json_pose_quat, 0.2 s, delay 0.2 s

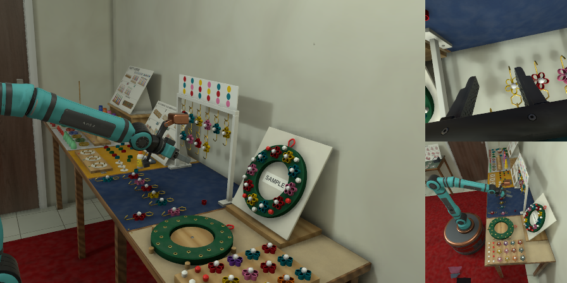R 738 25 160, 86 6 -50, -7 100 0, 56. Base. Camera 91 -1139 601, 54 80 -26, 84 -54 6
{"arm": {"position": [0.738, 0.025, 0.160], "rotation": [0.500, -0.030, 0.866, 0.017], "gripper": 0.056}, "base": [0.000, 0.000, 0.000]}

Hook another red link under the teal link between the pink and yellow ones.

{"arm": {"position": [0.649, -0.025, 0.131], "rotation": [0.350, -0.015, 0.936, 0.010]}}
